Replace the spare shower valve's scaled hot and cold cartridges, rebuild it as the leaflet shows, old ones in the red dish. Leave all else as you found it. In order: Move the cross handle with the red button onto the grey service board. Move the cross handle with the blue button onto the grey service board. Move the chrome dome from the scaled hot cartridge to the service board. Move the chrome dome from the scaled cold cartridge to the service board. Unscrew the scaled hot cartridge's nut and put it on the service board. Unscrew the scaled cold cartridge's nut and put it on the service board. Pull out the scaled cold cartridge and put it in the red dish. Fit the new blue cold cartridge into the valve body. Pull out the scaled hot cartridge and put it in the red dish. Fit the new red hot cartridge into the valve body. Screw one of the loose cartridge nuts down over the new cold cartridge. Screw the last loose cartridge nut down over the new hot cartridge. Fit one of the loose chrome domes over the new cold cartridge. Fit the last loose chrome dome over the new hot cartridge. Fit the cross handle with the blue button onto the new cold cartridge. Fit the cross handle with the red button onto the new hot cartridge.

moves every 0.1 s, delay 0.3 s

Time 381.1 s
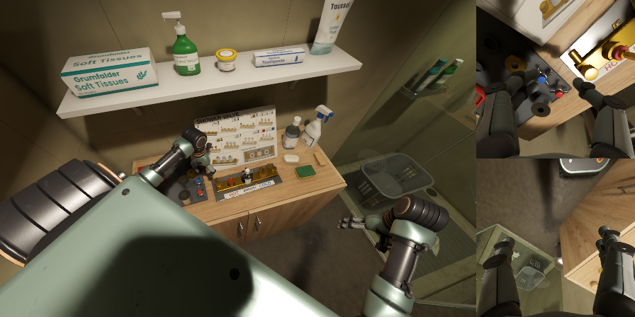C554 R608662284500600500415500553126t500425646i512574647m488574647e568628220 L456678360500600500589500455053t500536645i512465646m488466646e412616294 E532554

L479506509501494500500
L489503505
hold
hold
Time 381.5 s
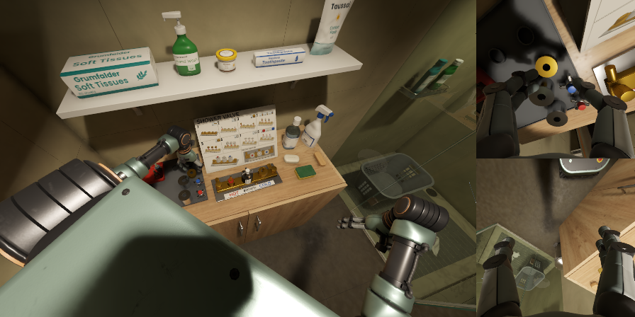C554 R608662284500600500415500553126t500425646i512574647m488574647e569628219 L439684368500600500597500475053t500536645i512465646m488466646e405609297 E532554

L501498498
L501500498
L500508498
L500517499
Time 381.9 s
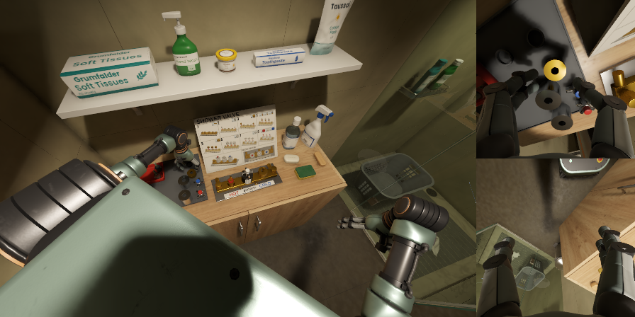C554 R608662284500600500415500553126t500425646i512574647m488574647e568628220 L436685370500600500597500477053t500536645i512465646m488466646e405609298 E532554

L501523500
L501524500
L501519499
L501513499
